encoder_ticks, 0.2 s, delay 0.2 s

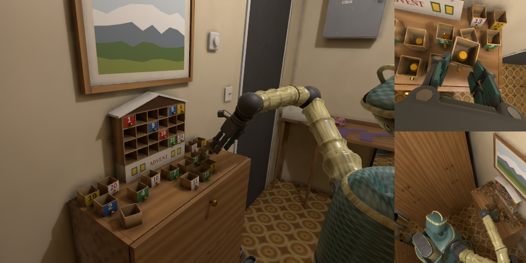R joints 151 57 61 131 -83 -92 92, 570 -277 101, 47 -25 -85, -46 -89 0, 49. Torso joints 386. Camera 368 634 468, 30 -90 -32, -94 -33 3
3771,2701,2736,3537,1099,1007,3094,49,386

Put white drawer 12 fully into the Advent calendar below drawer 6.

3762,2648,2749,3431,1056,1027,3020,37,385
